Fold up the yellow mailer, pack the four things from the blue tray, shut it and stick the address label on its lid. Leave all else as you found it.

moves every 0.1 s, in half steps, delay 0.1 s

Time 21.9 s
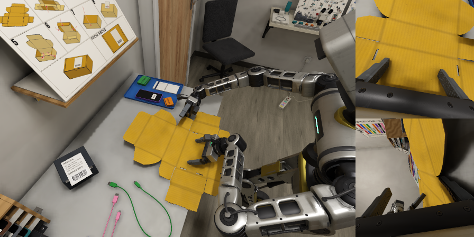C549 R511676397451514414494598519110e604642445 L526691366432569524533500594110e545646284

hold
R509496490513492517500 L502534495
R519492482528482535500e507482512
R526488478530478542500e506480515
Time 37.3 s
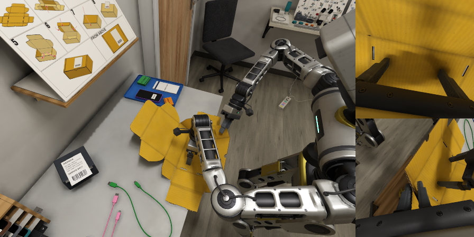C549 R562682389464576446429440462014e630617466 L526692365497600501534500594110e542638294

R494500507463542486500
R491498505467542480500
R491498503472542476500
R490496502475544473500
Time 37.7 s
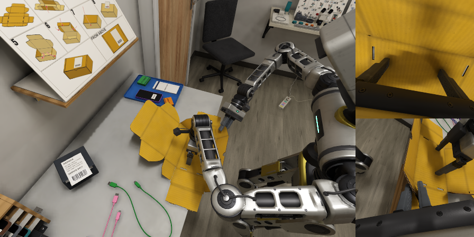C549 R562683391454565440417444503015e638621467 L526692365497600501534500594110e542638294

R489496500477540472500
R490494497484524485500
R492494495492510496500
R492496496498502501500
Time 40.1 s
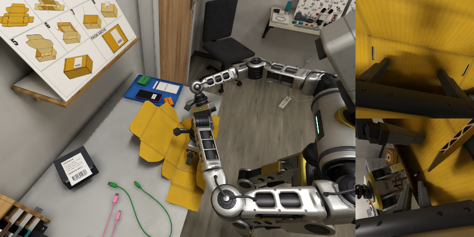C549 R550686395537568437441570541015e597629444 L526692366496600502533500594110e542639294

R509496497512516551500
R516492496513516557500e589466567
R519488495513514564500
R521494494514508567500
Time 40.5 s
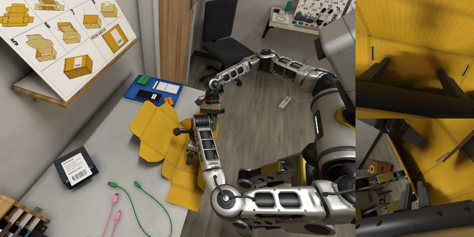C549 R552685394503580440426542553014e613623458 L526692366496600501533500594110e542639294

R521498494512502566500
R521500494511500558500
R519500493510500552500
R519492499507494547500e564518513
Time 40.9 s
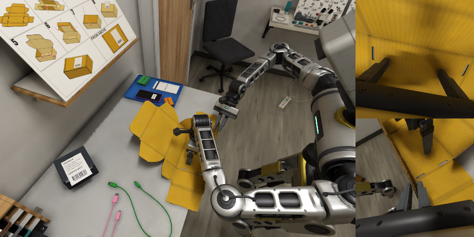C549 R557683393461576448418498558014e631621466 L526692366496600501533500594110e542639294

R522480513503484537500e567510509
R524476523501478527500e564486511
R523476528501474519500e553482506
R522474530499474513500e552492502
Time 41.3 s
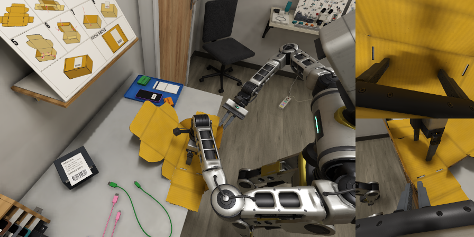C549 R562679395446564445417472549013e645622468 L526692366496600501533500594110e542639294

R517478524498478511500
R506490511
R499500503500496500500
hold
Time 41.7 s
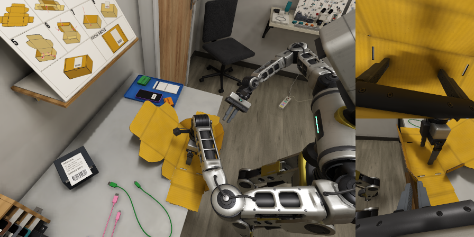C549 R566674400449559437414466537013e653620468 L526692366496600501533500594110e542639294

hold
R504514505487490481487e491516499
R510522509474480463500
R509522507469478462500
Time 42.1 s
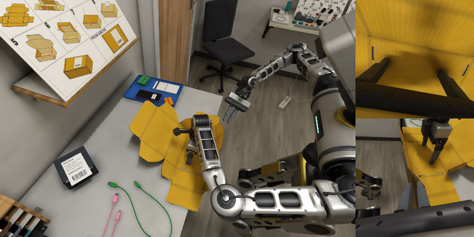C549 R567676400455559433411472535000e652622468 L526692366496600501533500594110e542639294

R501522502472484470500
R482528492477494483500
R462532484483504495500
R452520486492506501500
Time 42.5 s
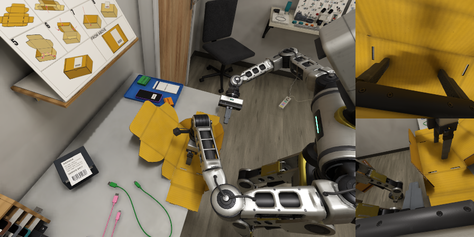C549 R567681400476551417404499527000e644628467 L526692366496600501533500594110e542638294

R450504493496504501500
R452492490
R453488481
R461488470
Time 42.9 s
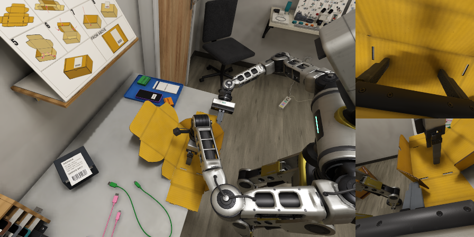C549 R557682397474547416405500530000e635632465 L526692366496600501533500594110e542638294

R470490458
R483492449
R494498443
R507508438
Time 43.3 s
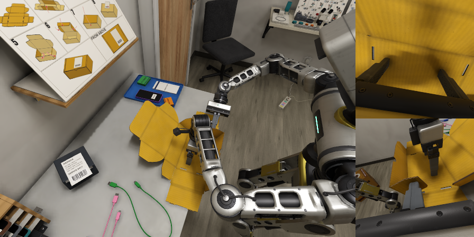C549 R550679388473547416405500530000e628633463 L526692366496600501533500594110e542638294

R516514441e483500494
R512512464
hold
hold
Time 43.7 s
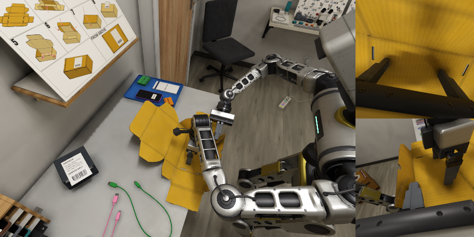C549 R553681377473547416405500530000e624633461 L526692366496600501533500594110e542639294

hold
R497498537504500499500 L504522499
R493494573508500497500 L504516499
R494492583510500498500 L506514500500506500500
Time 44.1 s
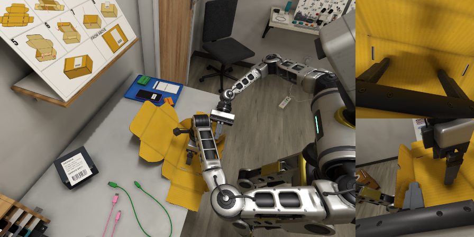C549 R553681380473548416405500530000e625632462 L526692366496600501533500594110e542638294

R502494576513500500500 L510514498500510500500
R514502578517502505500 L513514500499512498500
R524510583522502509500 L513516500499512498500
R533514588526500512500 L511520500
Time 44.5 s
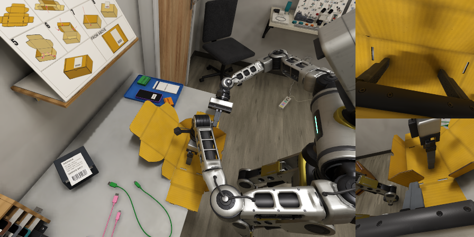C549 R554680397472556422405496531000e633628465 L527692366496600502537500593110e542638294

R534516588526500514500 L506526500499502498500
R523512556516502509500
L506526500499500498500
hold
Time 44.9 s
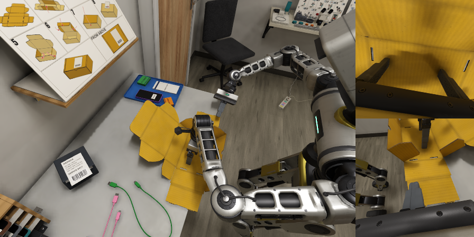C549 R560682414466565432406483530000e645624468 L527692366496600502539500592110e542638294

hold
R521520546504500505500
R541538583504500511500
R534540570503502509500
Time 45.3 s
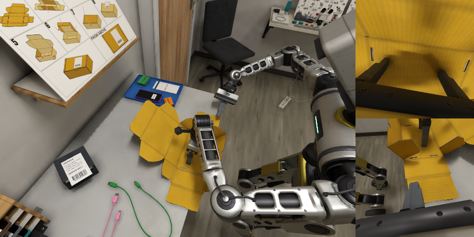C549 R562684418465566433406481530000e648624468 L527692366496600502539500592110e542638294

R515536535501500504500
R503546509e489506500
R499554498
R493540486
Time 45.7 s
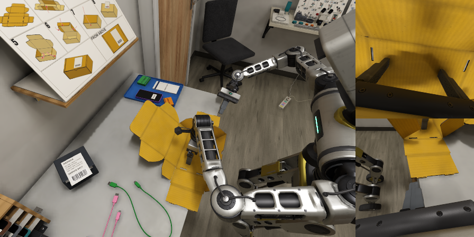C549 R567693427462565434408476530000e652625468 L527692366496600502539500592110e542638294

R490522472
R488506466
R488492466
R489464470501502497500
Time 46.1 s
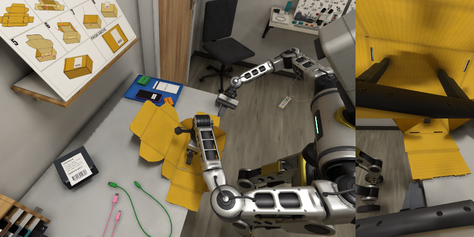C549 R566699423462565434408476530000e648628467 L527692366496600502539500592110e542638294

R488440474502502493500
R483424472504500488500
R478420474507500485500
R472422470507502485500
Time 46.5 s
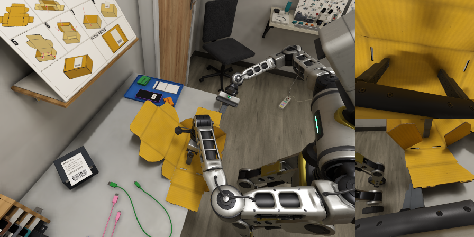C549 R563687416465568436407480530000e648623468 L527692366496600502540500592110e542638294

R467428463505502483500
R467440450502502482500
R467448444501502485500e435472490
R467460440502500489500
